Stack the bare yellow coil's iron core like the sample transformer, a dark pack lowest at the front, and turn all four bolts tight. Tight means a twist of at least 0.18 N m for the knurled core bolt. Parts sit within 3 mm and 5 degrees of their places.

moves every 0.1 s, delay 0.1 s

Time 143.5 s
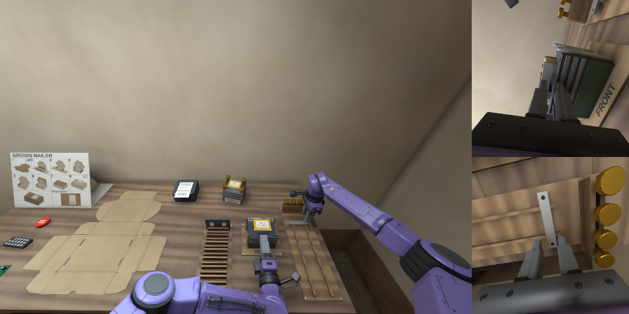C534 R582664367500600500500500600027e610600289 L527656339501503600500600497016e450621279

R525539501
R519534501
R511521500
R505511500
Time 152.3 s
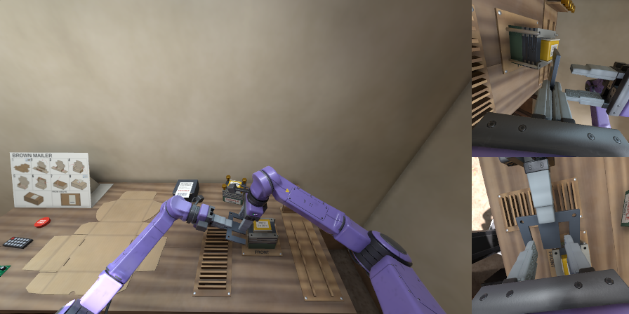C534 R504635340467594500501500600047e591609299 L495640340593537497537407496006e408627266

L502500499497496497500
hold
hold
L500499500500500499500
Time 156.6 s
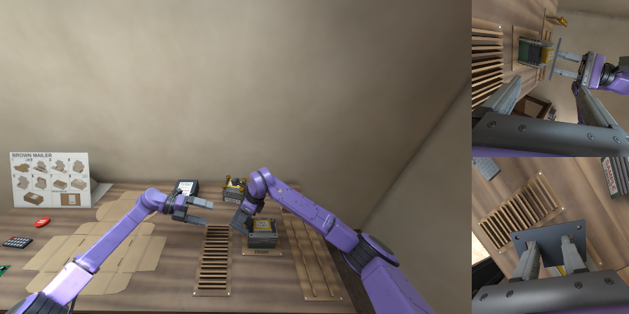C534 R507642352474596506546507589038e586611300 L473632347594534500534406500094e395615268

R525500534493543492500e486492509
R526503533493543492500
R527506533492542492500 L500499500
R529510533492542492500
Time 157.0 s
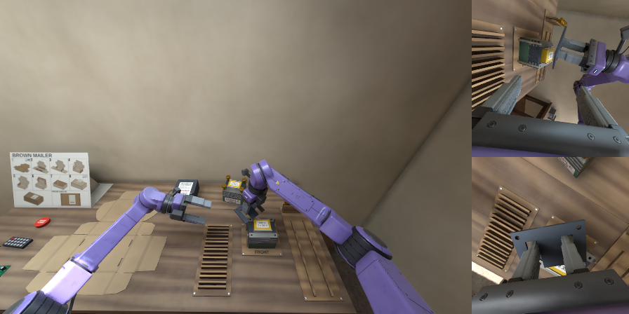C534 R515643363487599507583507555038e581608304 L472632348594534500534406500094e395614268

R531515532492542492500
R530521529494539493500
R525528521495533494500
R518529513497524496500
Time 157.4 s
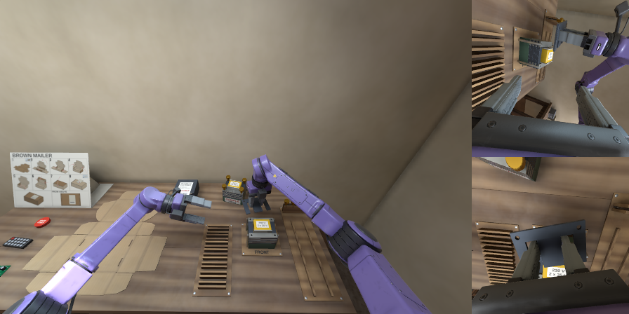C534 R524648373497600502599503516038e576606306 L472632348594534500534406500094e395614268

R511526504
R505519500e501504498
R502511498
hold
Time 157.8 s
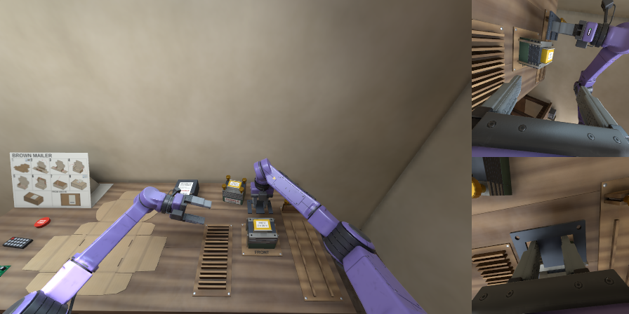C534 R527655375500600500600500499038e575608305 L472632348594535500535406500094e395614268

hold
hold
hold
R499500497
R499501493
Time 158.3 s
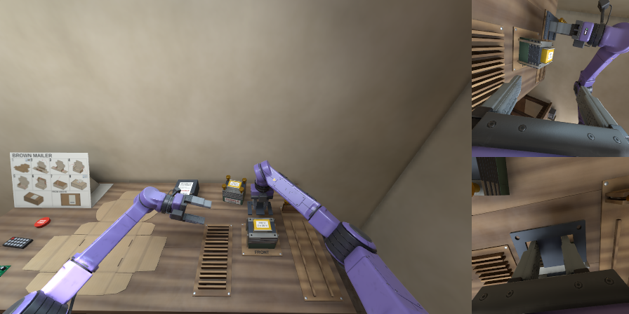C534 R527656375499600500600501499038e575608305 L472632348594534500534406500094e395614268

R499502488
R500501484
R500501485
R500502488
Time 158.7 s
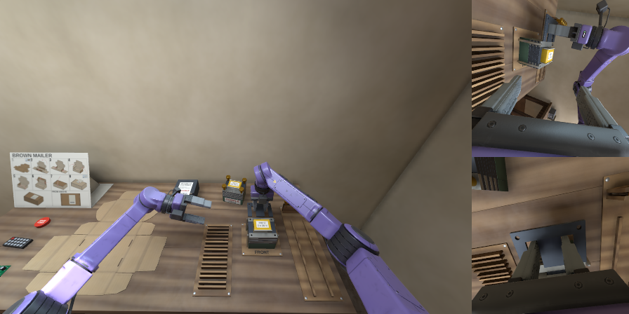C534 R527657372500600501600501499038e578610304 L472632348594534500534406500094e395614268

R500502492
R499501493
R499500489
R500499483
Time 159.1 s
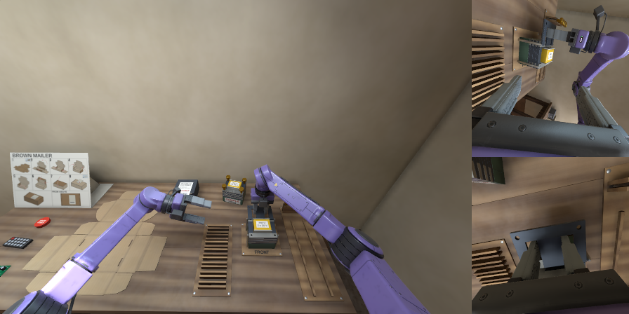C534 R527658369499600501600501499038e579611303 L472632348594534500534406500094e395614268

R500499478
R500499476499500500500
R500499481
R500500487499500500510
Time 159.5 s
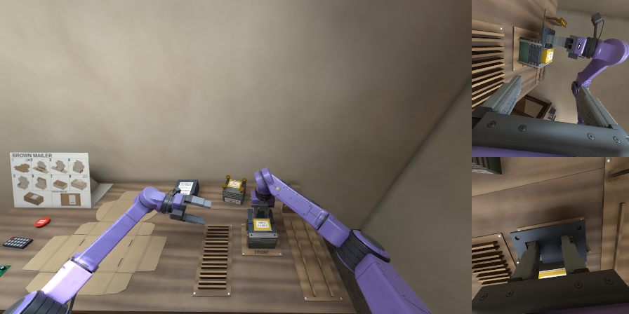C534 R527658364500600501600500499038e583612301 L472632348594534500534406500094e395614268

R500500494500500500508
hold
hold
R500499500
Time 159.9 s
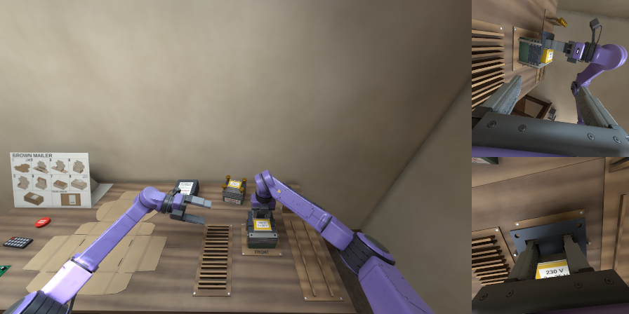C534 R527658361500600500600500499046e585612300 L472632348594534500534406500094e395614268

R500494500
R500488501
R500488508
R500491519
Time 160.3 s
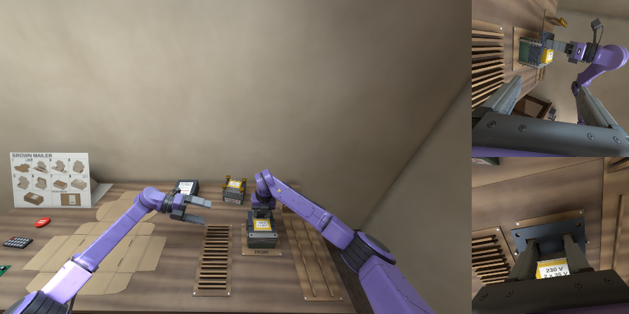C534 R527655361500600500600500499046e585611301 L472632348594534500534406500094e395614268

R500498533
R500502544e467490516
R500509539
R500514526
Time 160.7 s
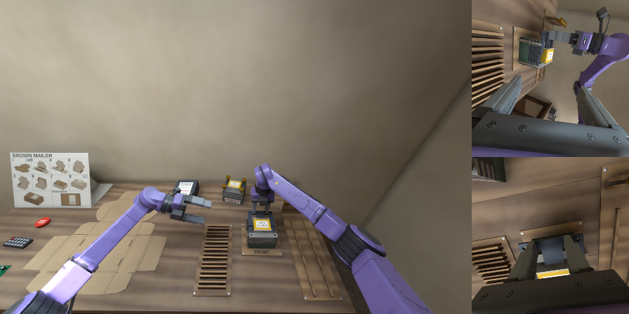C534 R527655372500600500600500499046e577608305 L472632348594535500535406500094e395614268

R500513506
R500509491
R500504480
R501501475
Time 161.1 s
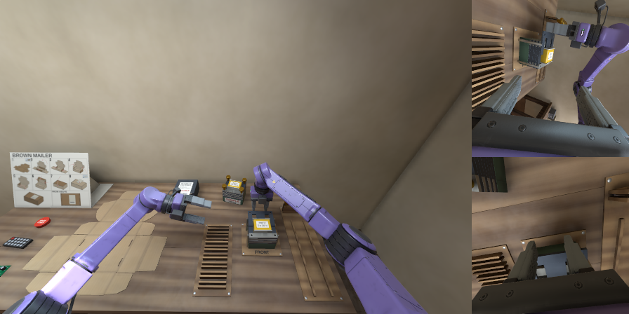C534 R527658373500600500600500499046e576609305 L472632348594534500534406500094e395614268

R500501477
R500500482
R500501487
R500500490
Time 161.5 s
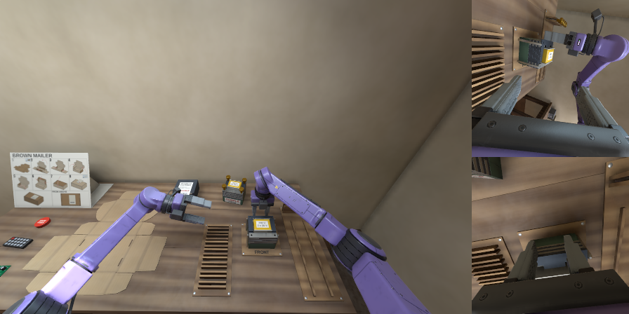C534 R527659367500600501600500499046e581611302 L472632348594534500534406500094e395614268

hold
hold
hold
hold
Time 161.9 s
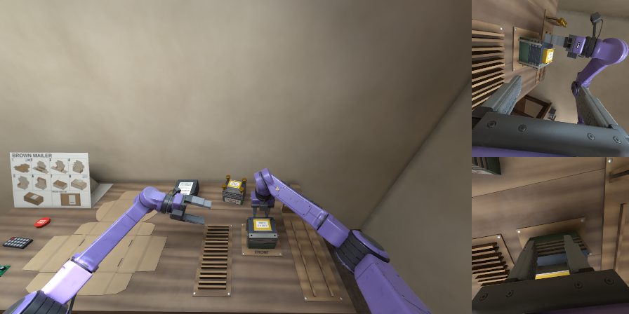C534 R527659365500600501600500499046e582612301 L472632348594534500534406500094e395614268

hold
R501490504499496500500
R504479511499491500500
R515470518499482500500
R528467523500473500494
R542476523500465500500e516477504
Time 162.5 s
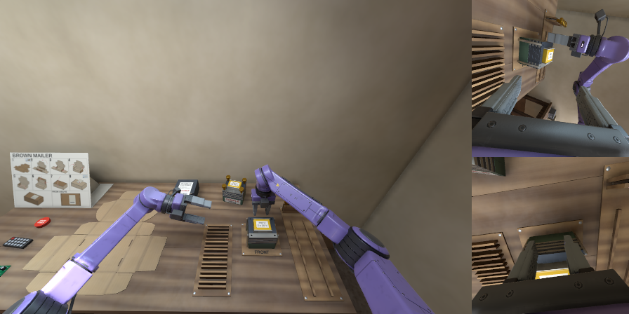C534 R528654368500600500600500506046e582609304 L472632348594534500534406500094e395614268

R551484520500461500500e522480499
R556492516500459500500e524486495
R557496515500458500500
R553498514500457500500
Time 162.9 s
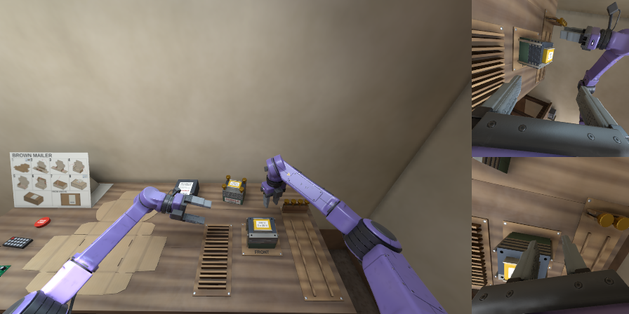C534 R543648374500600500588500547040e589601304 L472632348594534500534406500094e395614268

R546500515500457500500
R537502516500456500500
R528504516500457500500
R521505517501456500500
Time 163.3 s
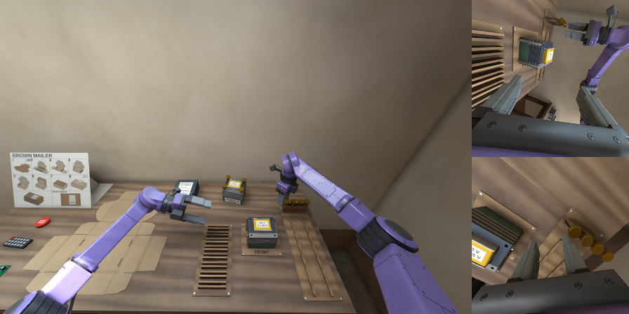C534 R557648379500600499560500580040e592597303 L472632348594534500534406500094e395614268

R516505516501457500500
R512505516501461500500
R509505513500466500500
R506503510500474500500
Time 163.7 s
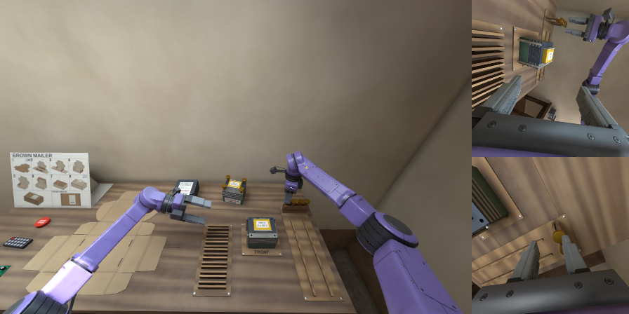C534 R562650383500600500525500597040e591595304 L472632348594534500534406500094e395614268

R504502507500482500500
R502501504
hold
hold
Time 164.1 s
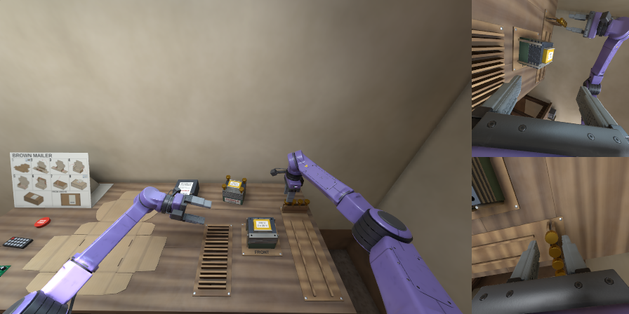C534 R563651386500600500502500600040e589594306 L472632348594534500534406500094e395614268

hold
hold
R500510500
R500519500
R500525500500499500500e494514499
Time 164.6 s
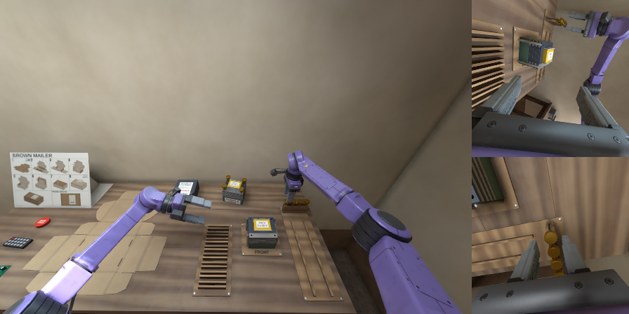C534 R563652386500600500501500600040e588595306 L472632348594534500534406500094e395614268

R500524501
R500518500
hold
hold
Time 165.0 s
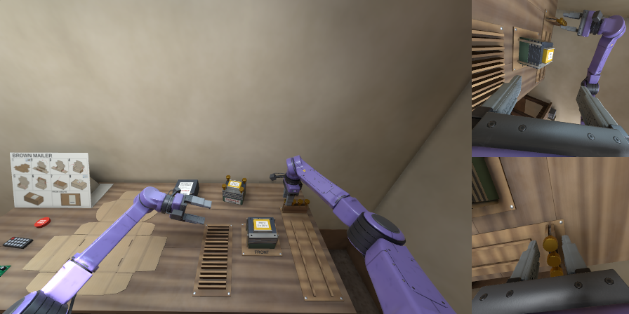C534 R563659386500600500500500600040e587598306 L472632348594535500535406500094e395614268

R500501500500500500460
hold
hold
hold
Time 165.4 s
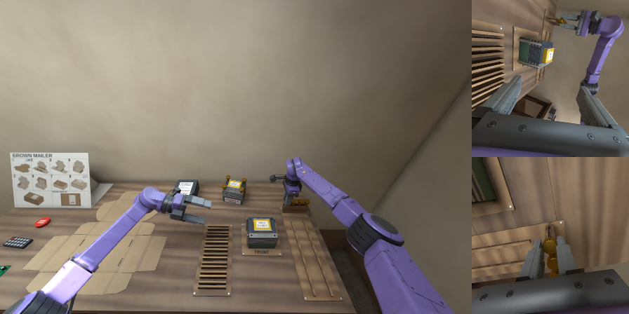C534 R563659386500600500500500600024e586598306 L472632348594534500534406500094e395614268

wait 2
R500481500500497500500
R499462499500493500500
R494440496501487500500
R486430490500481500500
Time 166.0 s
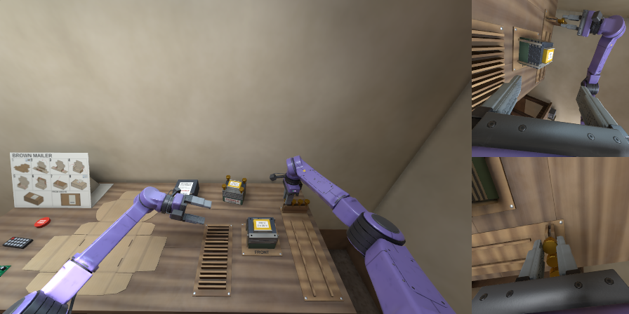C534 R563654386500600500497500600024e588595306 L472632348594534500534406500094e395614268

R471433479500474500500
R457444467499469500500e513479497
R446461455499467500500
R440477445499468500500
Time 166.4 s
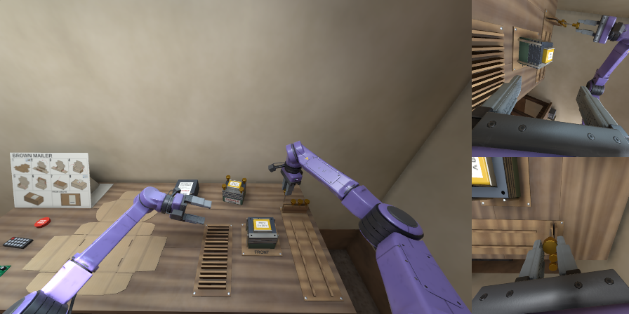C534 R555635381500600501472499596024e593587305 L472632348594534500534406500094e395614268

R438489439499469500500 L500500500
R437496435499470500500
R437499434499471500500e500506499
R437501434499472500500e493507503
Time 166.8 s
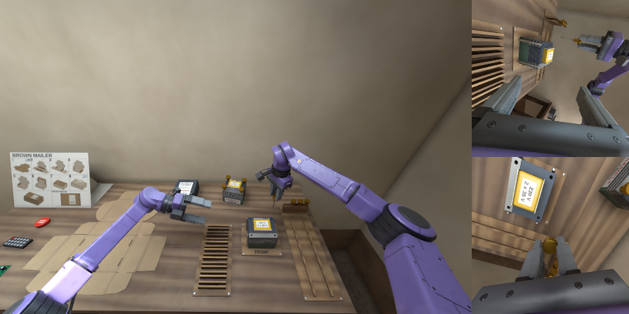C534 R539631366500600501446499584024e595587304 L472632348594534500534406500094e395614268

R443502439499474500500e489507505
R450502447499478500500e487506506
R462501460499483500500
R474501472499488501500
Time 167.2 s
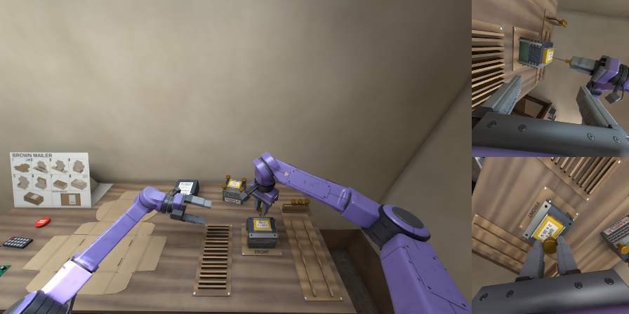C534 R522631348500600501426500567024e593589305 L472632348594534500534406500094e395614268

R485500484
hold
hold
hold
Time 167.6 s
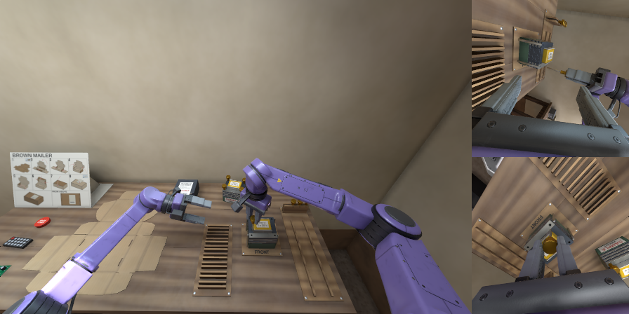C534 R515631341500600500419500559024e591589306 L472632348594534500534406500094e395614268

hold
R500507499500500499500
R500515499499500499500
R500520499
R500521499
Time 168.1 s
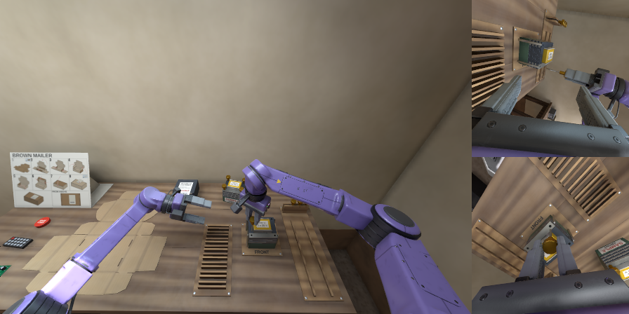C534 R515633341500600500419500559024e591590306 L472632348594534500534406500094e395614268

R500523500
R500525500
R500530500
R500532500
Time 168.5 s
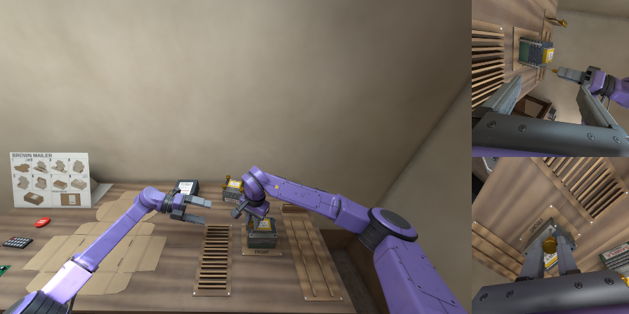C534 R515639340500600499419501559024e590593305 L472632348594534500534406500094e395614268

R500529500
R500522500e500514496
R500515499
R500509499501504500500
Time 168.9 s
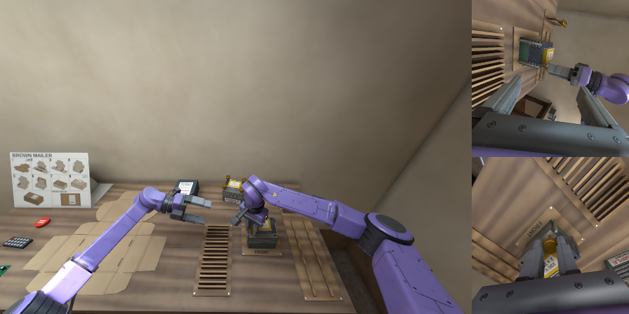C534 R515648340501600499419501559024e590597304 L472632348594534500534406500094e395614268

R500505499501522500500
R500502499500544500500
R500501499500562500500e497516496
R500501499500569500500
